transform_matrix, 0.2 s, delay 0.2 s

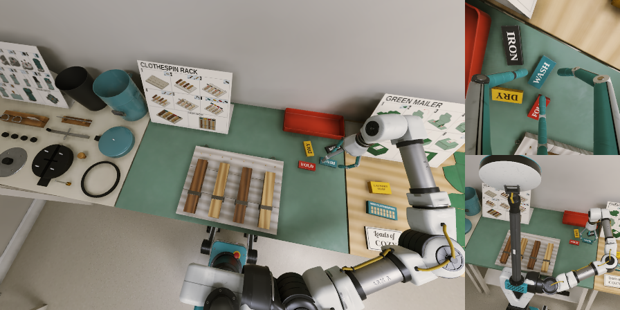R 626 -400 874, -1 0 -100, -100 9 1, 67, tips 0 -40 200, 35 20 199, -34 19 200. Base. Camera 279 1 1636, 35 7 -93, 18 -98 -1
matrix: -0.090 -0.996 -0.011 0.626 -0.996 0.090 0.004 -0.400 -0.003 0.011 -1.000 0.874; gripper: 0.067; thumb: 0.000 -0.040 0.200; index: 0.035 0.020 0.199; middle: -0.034 0.019 0.200
base: 0.000 0.000 0.000

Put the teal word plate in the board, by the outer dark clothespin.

matrix: -0.099 -0.995 0.007 0.624 -0.995 0.099 0.000 -0.403 0.000 -0.007 -1.000 0.846; index: 0.035 0.020 0.200; middle: -0.034 0.020 0.200
